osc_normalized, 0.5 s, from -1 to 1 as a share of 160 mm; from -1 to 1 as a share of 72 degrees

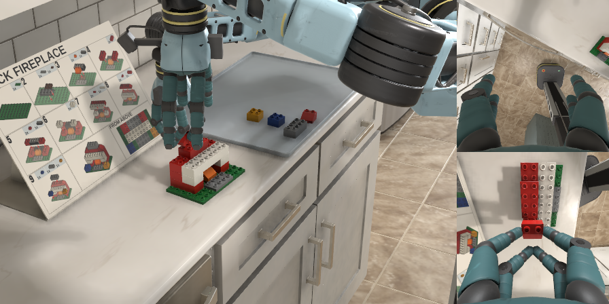R 537 -86 1044, -2 -1 -100, -88 47 2, 26, tips 18 -22 130, 19 21 131, -19 5 131, -19 -5 132. L 453 292 1273, 0 0 -100, 0 -100 0, 112, tips 19 66 131, 19 -66 131, -19 -66 131, -19 66 131. Base. Camera 315 1206 1726, 8 -87 -48, -100 -8 -1

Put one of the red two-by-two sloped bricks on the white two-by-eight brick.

[0.012, 0.010, -0.053, 0.000, 0.000, 0.000, 0.80, 0.000, 0.000, 0.000, 0.000, 0.000, 0.000, 0.000, 0.000, 0.000, 0.000, 0.000, 0.000, -0.001, -0.002, 0.001, 0.000, 0.000, 0.000, -1.00, 0.000, 0.000, 0.000, 0.000, 0.000, 0.000, 0.000, 0.000, 0.000, 0.000, 0.000, 0.000, 0.000, 0.000, 0.000]
